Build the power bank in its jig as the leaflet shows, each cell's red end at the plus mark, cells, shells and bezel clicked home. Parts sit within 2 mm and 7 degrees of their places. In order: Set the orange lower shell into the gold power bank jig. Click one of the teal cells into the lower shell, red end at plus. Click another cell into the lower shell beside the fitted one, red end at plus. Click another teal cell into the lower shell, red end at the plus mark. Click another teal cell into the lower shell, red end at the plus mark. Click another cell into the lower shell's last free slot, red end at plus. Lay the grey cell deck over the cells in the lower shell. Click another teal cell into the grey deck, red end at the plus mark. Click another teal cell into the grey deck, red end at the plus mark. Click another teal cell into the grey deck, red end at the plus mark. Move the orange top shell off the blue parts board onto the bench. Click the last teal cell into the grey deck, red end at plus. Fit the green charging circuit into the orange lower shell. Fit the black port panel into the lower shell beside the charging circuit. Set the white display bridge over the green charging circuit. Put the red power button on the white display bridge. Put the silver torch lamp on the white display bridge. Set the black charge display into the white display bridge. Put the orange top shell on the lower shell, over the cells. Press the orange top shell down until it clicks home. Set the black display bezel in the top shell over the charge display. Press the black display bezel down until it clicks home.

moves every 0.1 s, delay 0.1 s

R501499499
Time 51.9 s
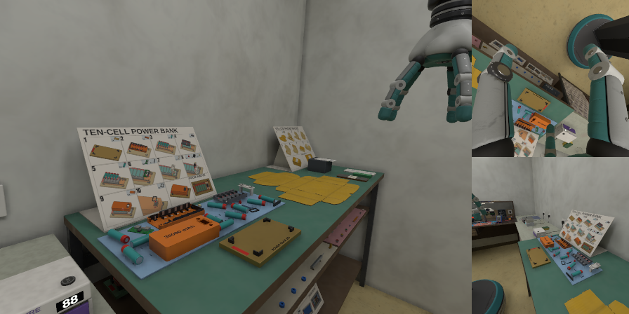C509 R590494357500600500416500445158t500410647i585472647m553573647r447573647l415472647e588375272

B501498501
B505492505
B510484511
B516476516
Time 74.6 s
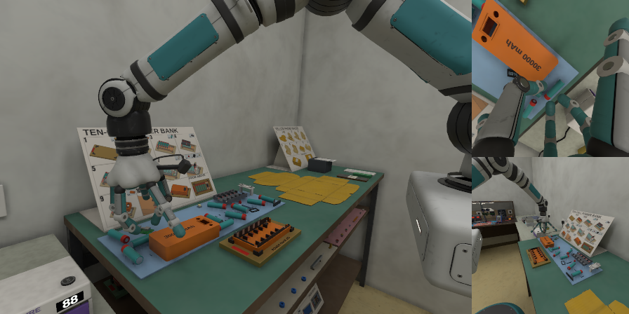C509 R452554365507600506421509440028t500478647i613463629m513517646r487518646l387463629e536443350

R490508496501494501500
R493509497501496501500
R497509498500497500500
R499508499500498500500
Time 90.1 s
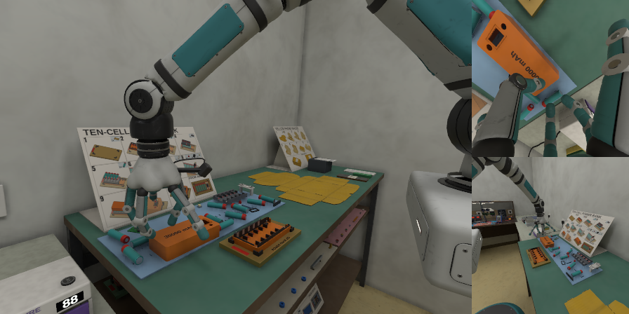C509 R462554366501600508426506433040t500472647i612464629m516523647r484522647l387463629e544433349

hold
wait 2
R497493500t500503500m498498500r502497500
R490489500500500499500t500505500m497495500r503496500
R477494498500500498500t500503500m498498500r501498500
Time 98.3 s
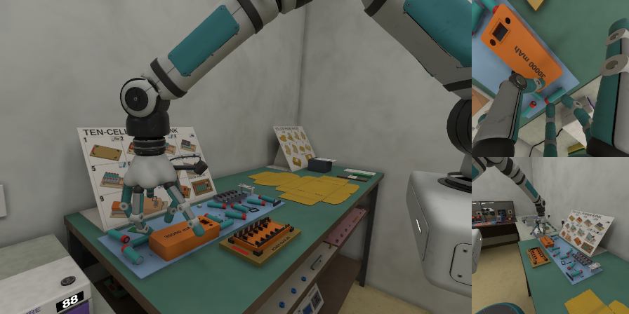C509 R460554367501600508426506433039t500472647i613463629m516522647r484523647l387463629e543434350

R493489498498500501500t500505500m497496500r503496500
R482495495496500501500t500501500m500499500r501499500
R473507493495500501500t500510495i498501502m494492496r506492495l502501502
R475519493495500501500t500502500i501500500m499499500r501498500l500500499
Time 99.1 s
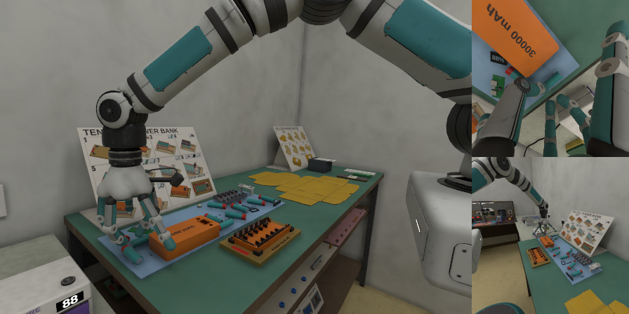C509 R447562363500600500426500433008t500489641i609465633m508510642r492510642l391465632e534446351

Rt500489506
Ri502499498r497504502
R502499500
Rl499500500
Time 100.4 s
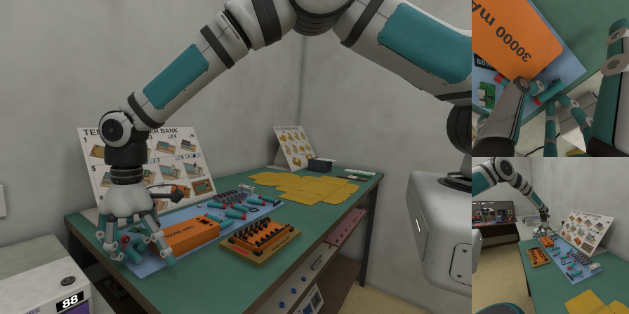C509 R447568364500600500426499433028t500478647i613463629m513518646r487518646l387463629e532449351

hold
Rt500502500m499499500r501499500
Rt500505500m498497500r503496500
Rt500505500
Rt500505500m497496500r503496500
Rm497496500r503496500
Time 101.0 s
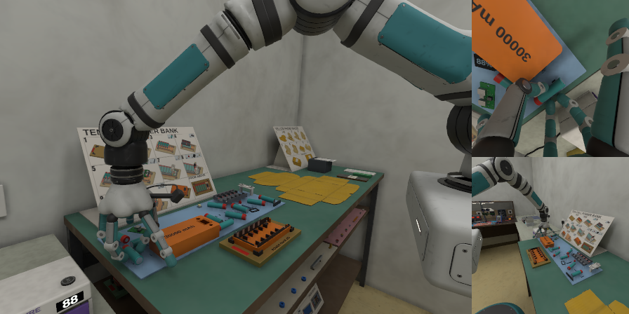C509 R447568364500600500426500433020t500482647i613463629m511515646r490515647l387463629e532449351

Rt500500499r503496500
Rt500499499m497496500r503495500
Rm497496500r500500499
Rm497496500
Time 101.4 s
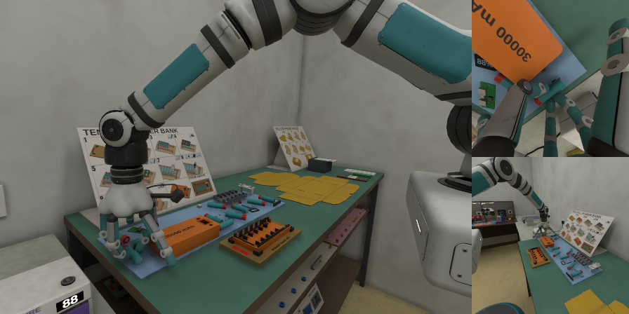C509 R447568364500600500426499433015t500481647i613463629m508511647r492512647l387463629e532449351

Rm497496500r499501499
Rt500502499m499499499r501498499
Rt500505498i497501502m498497497r503495498l502501502
Rt500508496i494502505m497494495r505493496l506502505
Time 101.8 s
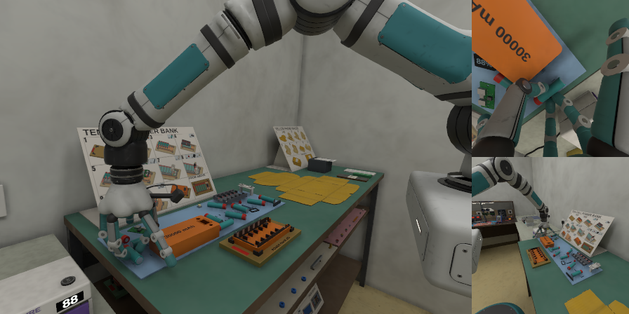C509 R447568363500600500426499433014t500482646i613463629m506510647r491512646l387463629e532449351

Rt500508496i494502505m496493496r505493497
Ri494502505m496494496r504494497l506502505
Ri494502505l506502505
Ri494502504l506502505
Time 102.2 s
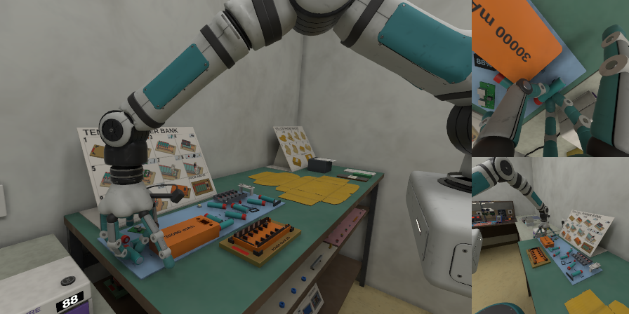C509 R447568364500600500426499433011t500483646i606465635m506509646r493511646l393465634e532449351

Ri494502504l506502504
Ri494502504l506502504
R501498500i494502504l506502504
R502490501i494502504l507502504
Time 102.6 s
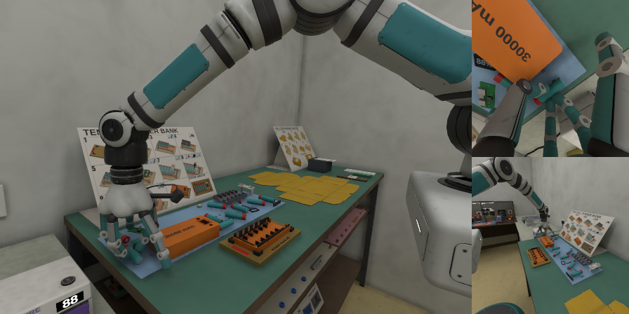C509 R447568364500600500426499433011t500483646i599468639m506509646r493511646l401468640e532449351

R505480501i494502504l506502504
R517474503501500501500t500502499i494502503m498498498r502497498l504501502
R530474506501499503500t500500501i497501501m497499499r503499499
R541483508501499504500t500494504i520494486m500504503r500503502l481494486
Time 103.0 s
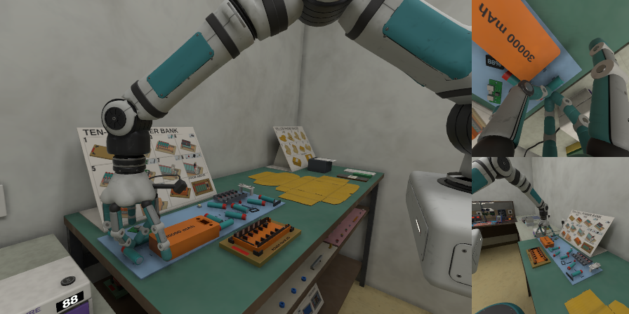C509 R452560364499600501426499433003t500489643i592470644m506505644r493507644l407470644e539439351

R530493506501500502500t500498503i522493485m498501502r502500502
R512499502t500501503
Rt500504501m496496503r503497501
Rt500505500m496496502r505495502
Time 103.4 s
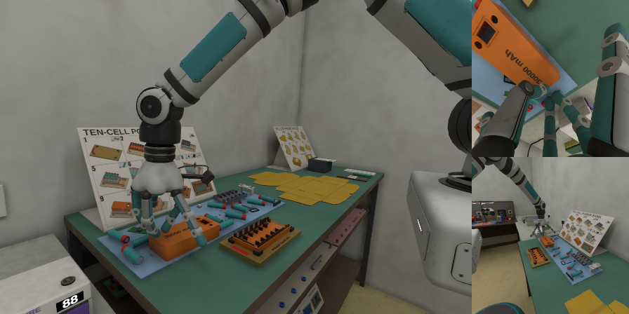C509 R461558366496600501426498432005t500487647i612464630m506506647r493508647l389464631e544434351

Rt500506499r505495501
Rt500500499m498500498r503499499l499500499
R501498500t500495500m504509499r498506497
R501497500t500490500m505511497r495509496
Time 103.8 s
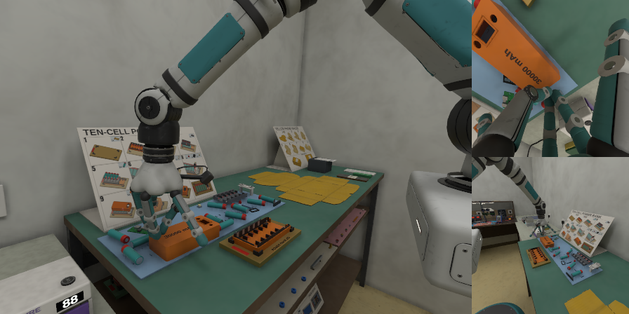C509 R461558366496600501426498432001t500491646i613463629m506504650r494506650l388463630e544434351

R501496501t500489500m506512497r492514500
R502496501t500489500m507511498r493511499
R501496500t500489501m507510500r493510500
R501496500t500493501
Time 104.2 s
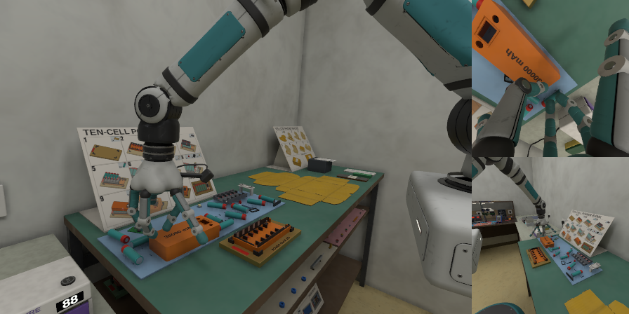C509 R461557366496600501426498432027t500478646i613463629m513517646r487518647l387463629e545433351

R501496500t500496500
R501496500m501502500
R501496500
R501496500
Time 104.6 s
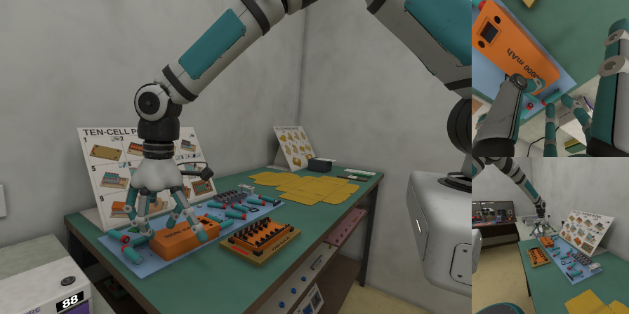C509 R461555366496600501426498432039t500472647i613463629m516522647r483523647l387463629e545433351

R502496501
hold
R502497500
hold
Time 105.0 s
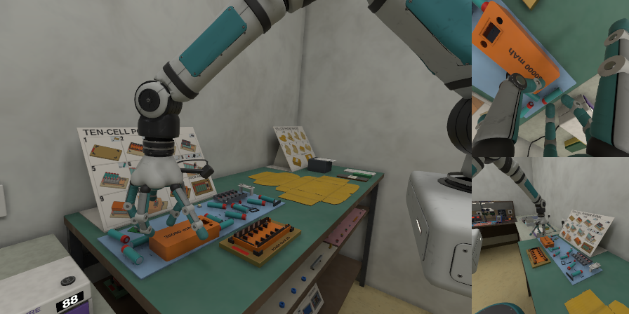C509 R461554366496600501426498432040t500472647i613463629m517522647r483523647l387463629e546432351

R501498500
hold
R501498501
hold
hold
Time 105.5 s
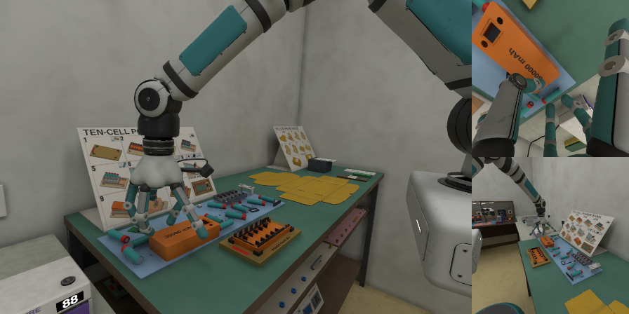C509 R461554366496600501426498432040t500472647i613463629m517522647r483523647l387463629e546432351

hold
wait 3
R497493499t500502500m498498500r502497500
R491489497501500498500t500505500m497496500r504495500
R478496494503500495500m497496500
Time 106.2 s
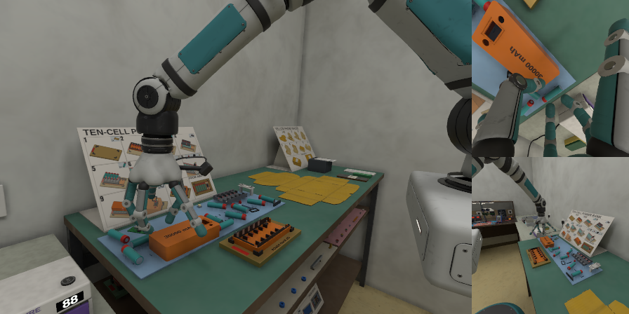C509 R459552366497600502426499432036t500474647i613463629m515521647r485521647l387463629e545433351

R469509492505500493500t500504498i499500500m497496498r503496498l501500501
R472521494504500494500t500515493i497501502m491488494r508488493l504501504
R482527496503500496500t500501500i500500499m499500500r500500499l500499500
R492523499r498502502l499500499
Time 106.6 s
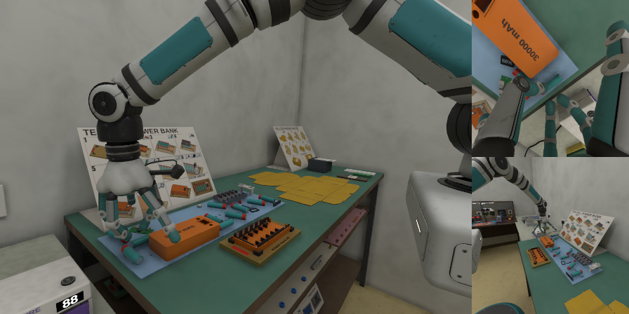C509 R448559363506599508427510433015t500485643i611464631m509513644r491513643l389464631e533447349

R498516499t500493504i502499499m504505503
R501507500i500500501
Ri501500500l498499498
hold
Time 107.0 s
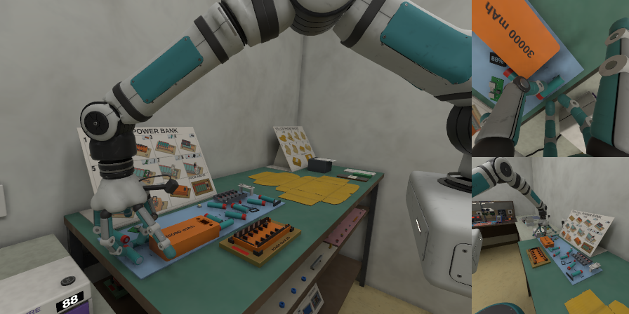C509 R447564363506599508427510433028t500478647i613463629m513518646r487517647l389464631e531450349

hold
Rl499500499
Ri499500500
hold
hold
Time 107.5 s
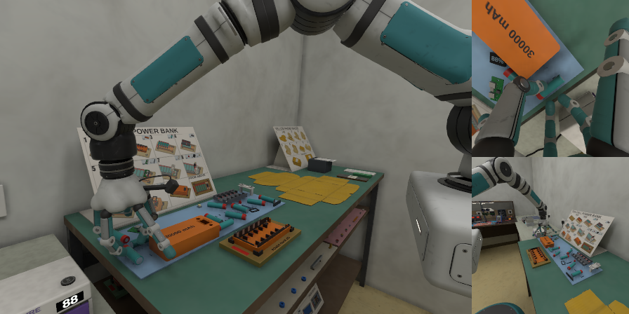C509 R447564363506599508427510433028t500478647i612464630m513518646r487517647l389464631e531450349

R501505500l498499498
R501511500i501500500
R501513501i500500501
R501510501i500500501l499500499
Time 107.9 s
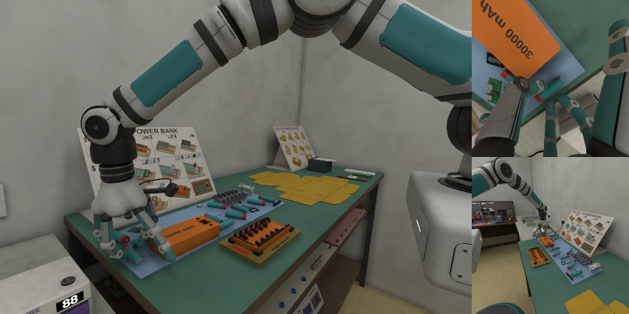C509 R447567363506599508427510433028t500478647i613463628m513518646r487517647l387463629e530452349

hold
R501500500
Ri501500499r500501500
hold
Rt500502500m499499500r502498500
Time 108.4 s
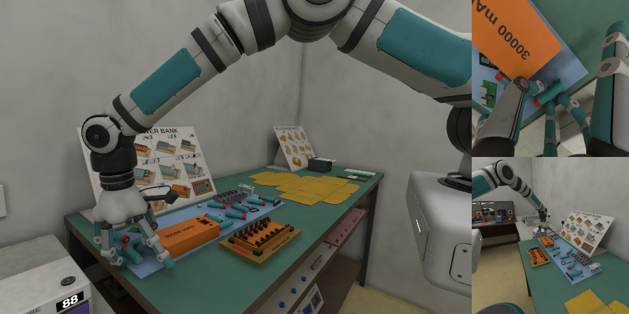C509 R447570363506599508427510433028t500478647i611464631m513518647r487518647l387463629e529452349

Rt500505500m497496500r503496500
Rt500505500
Rm497496500r503495500
Rt500500499m497496500r503495500
Rm497496500r501499499
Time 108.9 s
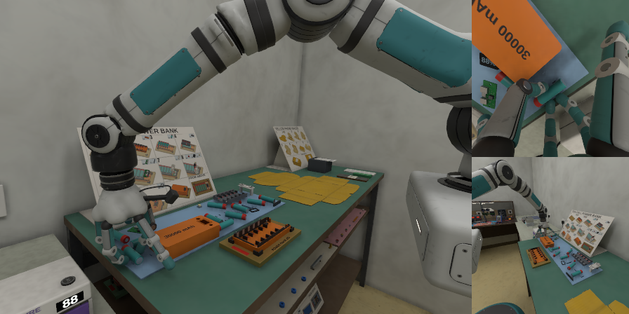C509 R447569363506599508427510433019t500481647i611464631m510513647r490514648l387463629e529452349

Rm497496500r500500499
Rm497495500
Rm499499499r501499499
Rt500505498i501500499m498497497r503496498l502500502
